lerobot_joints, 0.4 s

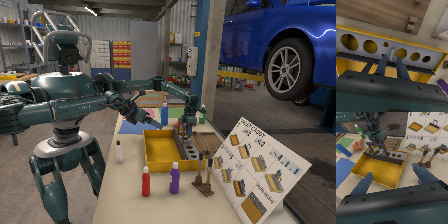R joints 97 18 -89 95 97 -38 0, 469 149 270, 18 79 -58, 98 -22 0, 110. L joints 98 69 -104 86 -86 84 -116, 468 449 111, 0 -1 -100, 74 -67 0, 26. Torso joints 411. Base. Camera 1032 -444 588, -60 74 -31, 77 64 4
{"right_j1.pos": 97.0, "right_j2.pos": 17.8, "right_j3.pos": -88.7, "right_j4.pos": 95.2, "right_j5.pos": 96.6, "right_j6.pos": -38.3, "right_j7.pos": 0.2, "right_grip.pos": 100, "left_j1.pos": 98.2, "left_j2.pos": 69.5, "left_j3.pos": -104.1, "left_j4.pos": 85.8, "left_j5.pos": -86.3, "left_j6.pos": 84.0, "left_j7.pos": -116.2, "left_grip.pos": 24, "t1.pos": 411.5, "forward.pos": 0.0, "left.pos": 0.0, "turn_left.pos": 0.0}

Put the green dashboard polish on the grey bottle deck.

{"right_j1.pos": 97.0, "right_j2.pos": 17.8, "right_j3.pos": -88.7, "right_j4.pos": 95.2, "right_j5.pos": 96.6, "right_j6.pos": -38.3, "right_j7.pos": 0.2, "right_grip.pos": 100, "left_j1.pos": 103.5, "left_j2.pos": 70.1, "left_j3.pos": -100.7, "left_j4.pos": 85.3, "left_j5.pos": -86.2, "left_j6.pos": 92.1, "left_j7.pos": -114.3, "left_grip.pos": 24, "t1.pos": 411.5, "forward.pos": 0.1, "left.pos": 0.0, "turn_left.pos": 0.0}
